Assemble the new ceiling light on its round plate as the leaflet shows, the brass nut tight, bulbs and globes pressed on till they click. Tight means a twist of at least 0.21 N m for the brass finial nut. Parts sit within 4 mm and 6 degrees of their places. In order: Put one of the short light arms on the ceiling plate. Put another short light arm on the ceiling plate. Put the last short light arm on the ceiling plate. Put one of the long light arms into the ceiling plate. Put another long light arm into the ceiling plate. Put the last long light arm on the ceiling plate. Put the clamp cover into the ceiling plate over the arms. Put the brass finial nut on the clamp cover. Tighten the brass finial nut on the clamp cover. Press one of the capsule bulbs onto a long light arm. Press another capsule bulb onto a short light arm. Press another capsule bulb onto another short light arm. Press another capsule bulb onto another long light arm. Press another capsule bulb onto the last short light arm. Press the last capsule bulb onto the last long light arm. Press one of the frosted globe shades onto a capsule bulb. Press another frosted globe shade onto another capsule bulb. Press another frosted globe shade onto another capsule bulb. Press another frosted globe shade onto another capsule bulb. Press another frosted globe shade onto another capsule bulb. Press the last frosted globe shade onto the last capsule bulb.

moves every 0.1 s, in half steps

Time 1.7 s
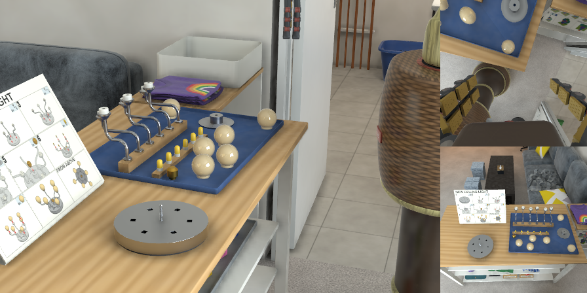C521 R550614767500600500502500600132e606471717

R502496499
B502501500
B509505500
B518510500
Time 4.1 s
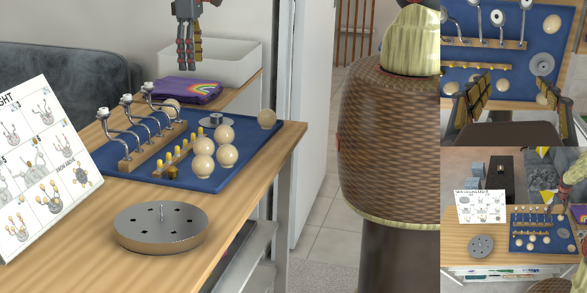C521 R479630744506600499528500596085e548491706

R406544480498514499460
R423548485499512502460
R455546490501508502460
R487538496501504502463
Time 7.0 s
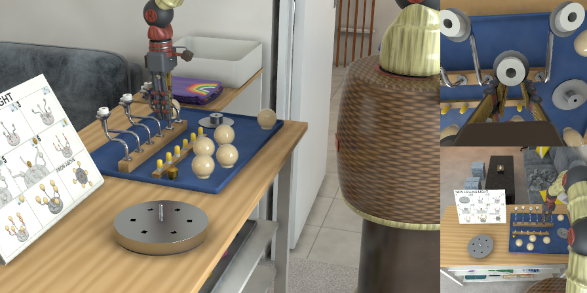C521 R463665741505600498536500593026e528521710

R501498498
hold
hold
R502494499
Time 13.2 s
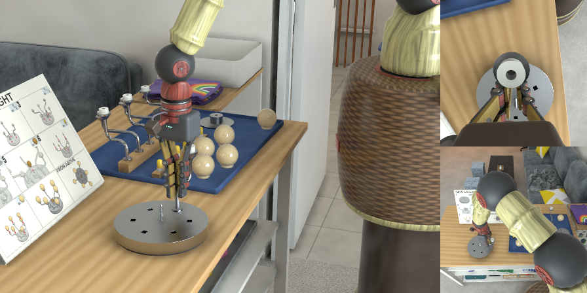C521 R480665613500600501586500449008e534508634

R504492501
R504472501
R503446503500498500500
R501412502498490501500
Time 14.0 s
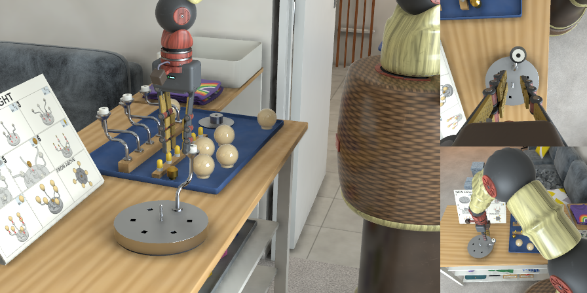C521 R479636615499600500595501468026e546489641

R478436585498454499500
R473466609499450498500
R470486618499448498500
R470506618498444499500
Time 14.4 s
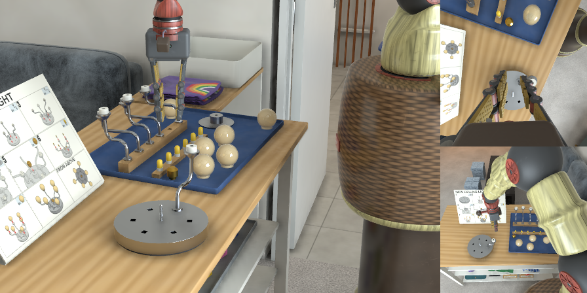C521 R473628637500600498600500505026e547485653

R473514617499442502500
R474520618500442500500
R473524617500442500500
R471528616500442500500
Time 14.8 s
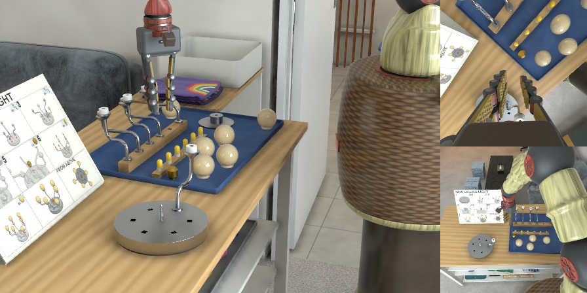C521 R466633662502600496588500547026e541490666

R473528617500442500500
R473528617500446500500
R473526615500450500500
R473526615500452500500
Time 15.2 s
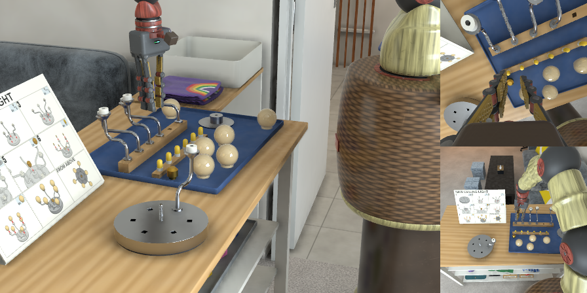C521 R460638684504600496566500575026e534498679

R474528613500456500500
R475532603502466501500
R478536585502474501500
R489538549502484501500
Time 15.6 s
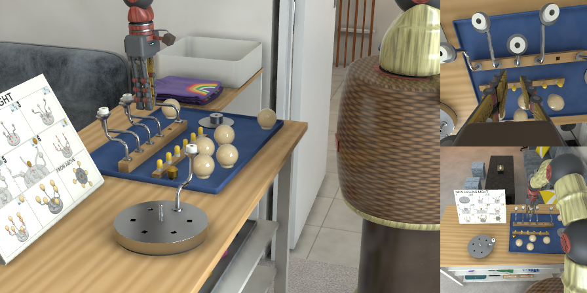C521 R454647710506600497539501592026e528509691

R497536518501492502500
R502522501
Re483512501
R503496497502500501500
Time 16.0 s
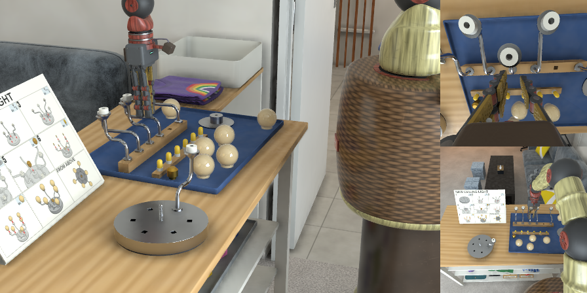C521 R453652713505600497536501593026e526513693

hold
R499500498
R494520498
R492542498
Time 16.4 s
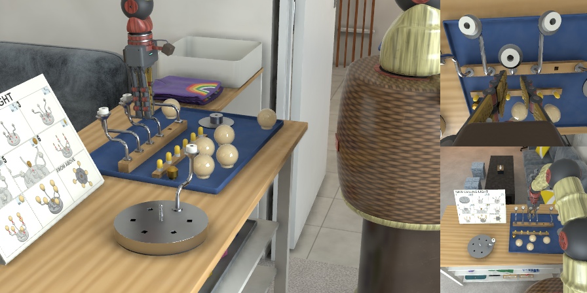C521 R452654712505600498536500593026e524514693

R497552497
R501546498502502501500
R504524499
R505504497
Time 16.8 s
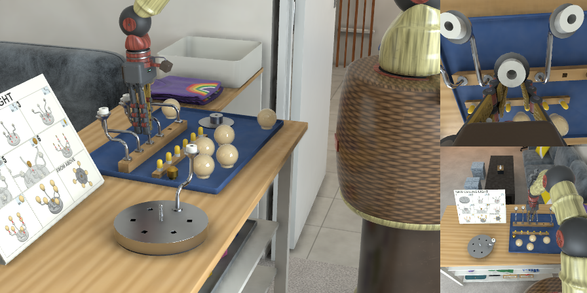C521 R452664712506600498537499593026e521521693

hold
hold
R502498499
hold
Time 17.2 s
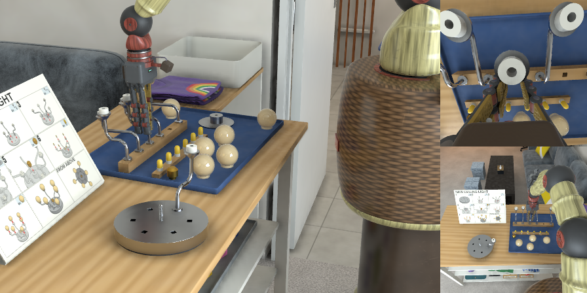C521 R452664712505600498537499593026e521521693

R503498497
hold
hold
hold
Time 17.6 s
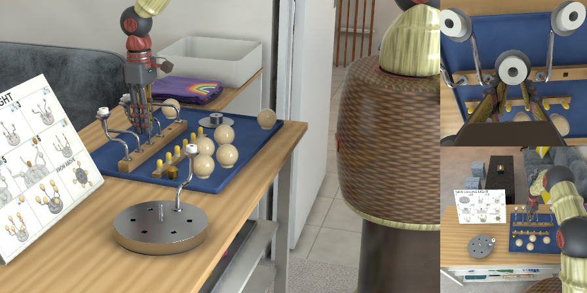C521 R452664712506600498537499593026e521521693

R502498499500500500474
hold
R502498501
hold
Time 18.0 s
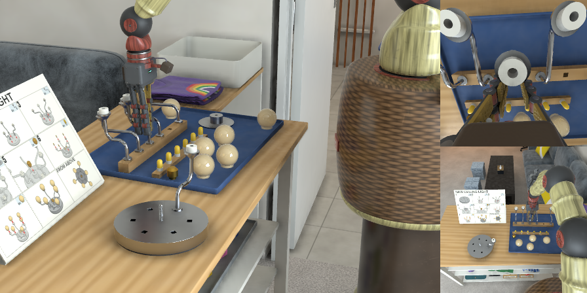C521 R452665712506600498537499593023e521522693

hold
hold
hold
R503492497
